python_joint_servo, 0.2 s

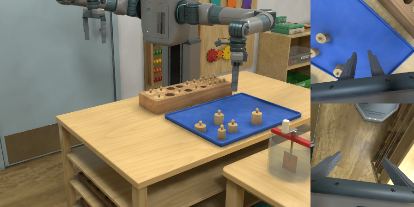R joints 103 32 -84 114 -74 97 -96, 511 -109 1017, 0 0 -100, 0 100 0, 128. L joints 82 93 -81 91 -89 91 -60, 417 710 886, -1 -2 -100, -85 -53 2, 34. Torso joints 621. Base. Camera 1883 1525 1432, -70 -62 -35, -66 76 -1
right.servo_j([1.805, 0.557, -1.471, 1.992, -1.297, 1.690, -1.680])
right.gripper.move(0.128)
left.servo_j([1.434, 1.624, -1.415, 1.589, -1.548, 1.597, -1.041])
left.gripper.move(0.034)
torso.move(0.621)
base.move(0.000, 0.000, 0.000)

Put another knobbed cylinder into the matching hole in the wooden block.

left.servo_j([1.412, 1.531, -1.404, 1.309, -1.578, 1.578, -1.230])
